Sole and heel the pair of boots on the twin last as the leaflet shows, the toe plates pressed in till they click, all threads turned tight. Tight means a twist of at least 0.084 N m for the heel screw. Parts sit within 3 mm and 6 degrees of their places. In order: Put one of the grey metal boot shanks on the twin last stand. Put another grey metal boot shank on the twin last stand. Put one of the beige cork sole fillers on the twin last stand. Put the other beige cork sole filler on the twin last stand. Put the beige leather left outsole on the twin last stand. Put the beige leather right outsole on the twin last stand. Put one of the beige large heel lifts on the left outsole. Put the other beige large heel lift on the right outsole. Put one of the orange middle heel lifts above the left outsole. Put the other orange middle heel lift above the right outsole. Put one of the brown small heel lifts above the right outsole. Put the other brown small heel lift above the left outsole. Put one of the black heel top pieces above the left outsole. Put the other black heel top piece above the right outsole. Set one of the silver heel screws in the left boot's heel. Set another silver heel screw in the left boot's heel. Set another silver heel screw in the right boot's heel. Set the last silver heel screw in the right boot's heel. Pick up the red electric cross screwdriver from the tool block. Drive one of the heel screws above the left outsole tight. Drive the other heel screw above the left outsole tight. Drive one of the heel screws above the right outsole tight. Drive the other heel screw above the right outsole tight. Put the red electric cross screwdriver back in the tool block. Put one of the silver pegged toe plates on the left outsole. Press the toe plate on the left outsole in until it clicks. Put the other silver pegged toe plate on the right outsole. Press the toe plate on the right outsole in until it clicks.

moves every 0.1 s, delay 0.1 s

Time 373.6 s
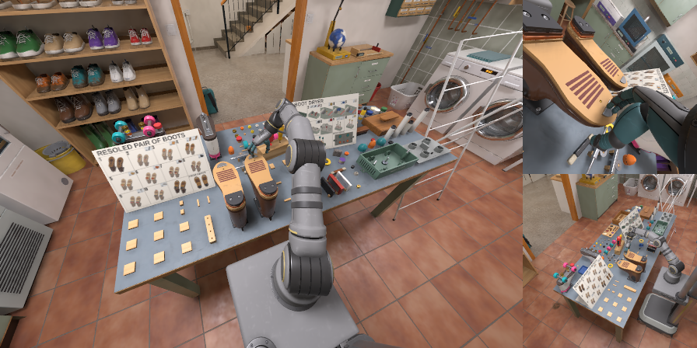C550 R499635395496600500407497464053t512506604i517572605m503572604e528579331 E478550

R500514501i501501501
R500504501
R500492501m502501502
R500476501
R499461500
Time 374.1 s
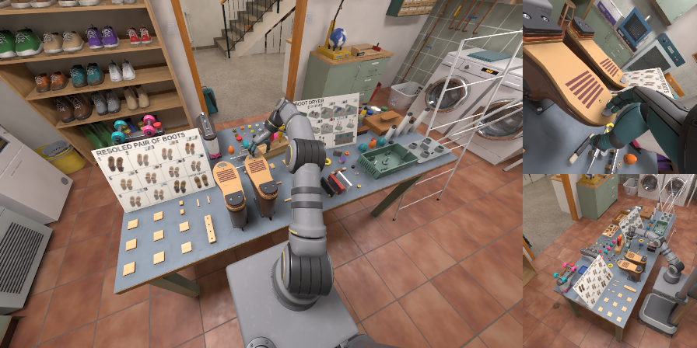C550 R500632395499600499407499464054t512506604i518573606m504573606e528578330 E478550

R500460500m499500499
R500470500m499499499
R500484500
hold
